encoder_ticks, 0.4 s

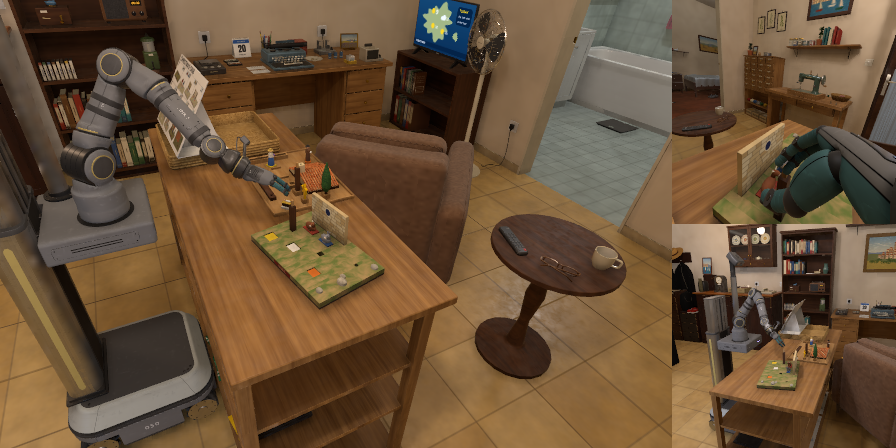R joints -37 30 -67 124 -31 -18 106, 529 -201 151, 65 12 -75, 33 -93 14, 29, tips 13 19 104, 18 60 105, 4 60 105. Torso joints 507. Base. Camera 192 -1170 752, 39 72 -58, 89 -45 4
1622,2394,1282,3455,1698,1842,3250,29,13,19,104,18,60,105,4,60,105,507,0,0,2048

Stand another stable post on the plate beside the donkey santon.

1560,2349,1305,3391,1576,1975,3149,29,13,19,104,17,60,105,4,60,105,507,0,0,2048
